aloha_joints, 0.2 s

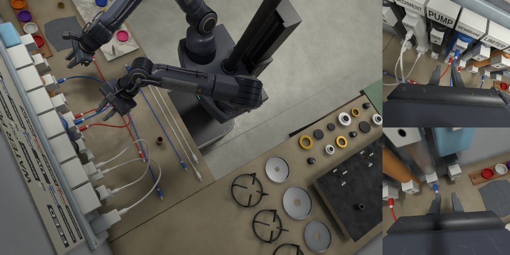R joints -4 32 0 89 -60 31 56, 647 -248 1026, 62 -15 -77, -24 -97 0, 26. L joints -19 33 16 72 -54 59 63, 627 59 1175, 64 4 -77, 24 -96 15, 25. Torso joints 521. Base. Camera 663 385 2087, -29 -16 -94, -86 48 18
[-0.337, 0.579, 0.282, 1.257, -0.947, 1.032, 1.100, 0.23, -0.066, 0.563, 0.008, 1.557, -1.049, 0.547, 0.984, 0.23, 0.521, 0.000, 0.000, 0.000]

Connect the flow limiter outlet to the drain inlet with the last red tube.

[-0.417, 0.520, 0.221, 1.404, -1.011, 1.111, 1.358, 0.23, -0.158, 0.532, -0.077, 1.597, -1.099, 0.642, 1.199, 0.23, 0.522, 0.000, 0.000, 0.000]
